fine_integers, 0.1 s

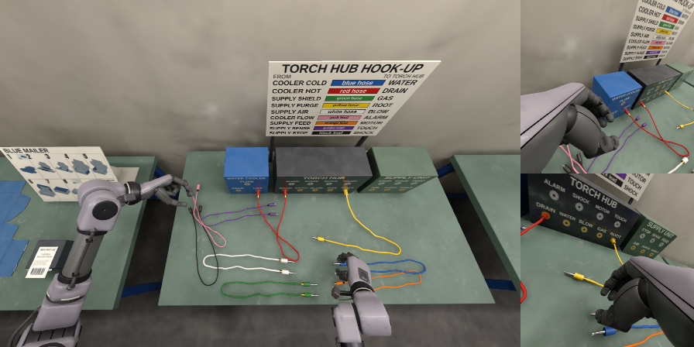R 225 -296 91, 9 11 -99, 90 -44 3, 23, tips 15 28 124, 22 66 125, 5 66 125, -11 40 66, -27 38 59. L 422 243 278, -29 -63 -72, -95 27 14, 23, tips 15 -28 124, 22 -66 125, 5 -66 125, -11 -40 66, -27 -38 59. Base. Head 0 64. Camera 222 0 873, 44 0 -90, 0 -100 0
22456,-29611,9111,-26157,-16440,-2074,2312,1502,2760,12442,2212,6557,12544,500,6586,12527,-1130,4003,6578,-2705,3762,5921,42207,24308,27849,15137,-18868,4452,2283,1502,-2783,12440,2212,-6562,12549,500,-6569,12540,-1129,-4000,6614,-2706,-3767,5920,0,0,0,3,11159

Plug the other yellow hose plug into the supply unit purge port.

22481,-29614,9115,-26156,-16425,-2077,2319,1425,2777,12451,2220,6550,12545,500,6572,12523,-1152,4000,6588,-2734,3755,5930,42208,24314,27852,15138,-18869,4452,2315,1492,-2754,12439,2246,-6562,12548,500,-6584,12544,-1140,-4005,6561,-2739,-3777,5898,146,-140,107,15,11158
